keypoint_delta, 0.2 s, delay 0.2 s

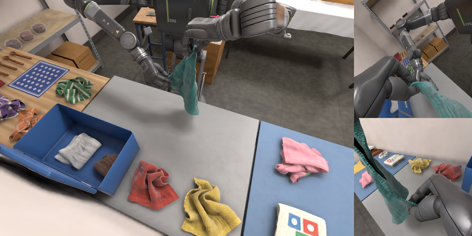R -33 513 524, 78 63 -1, 0 -1 -100, 1, tips 14 35 125, 17 51 126, 4 51 126, -13 47 122, -28 49 109. L 51 331 483, -25 95 20, 79 32 -52, 0, tips 14 -39 125, 19 -52 126, 5 -51 126, -13 -48 121, -27 -49 109. Base. Camera 1514, 0 84 54, 100 0 0

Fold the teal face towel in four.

R496469515477524487476524496t504526490i502485494m500493497r500501500l500500500 L513500509497501489493501480t504474489i500515494m500508496r500500500l500500500 B500500500
